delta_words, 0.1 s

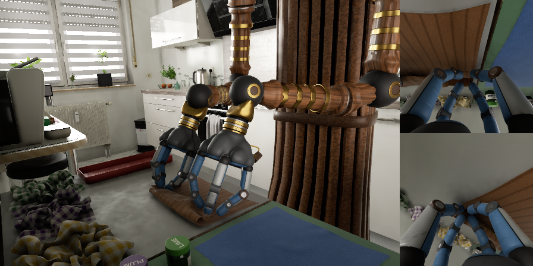R -119 318 752, -40 87 -30, 60 0 -80, 18, tips 0 -21 177, 17 -1 176, 0 17 176, -17 0 175. L 9 307 591, -36 90 -26, 93 31 -19, 28, tips 0 25 179, 23 -1 178, 1 -23 178, -24 -2 179. Base. Camera 1100, -1 22 98, 100 5 0

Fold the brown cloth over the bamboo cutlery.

R open 22t500490502i513500504m500512503r488500504 L right 0 open 13t500506500i508500500m499493500r493501500
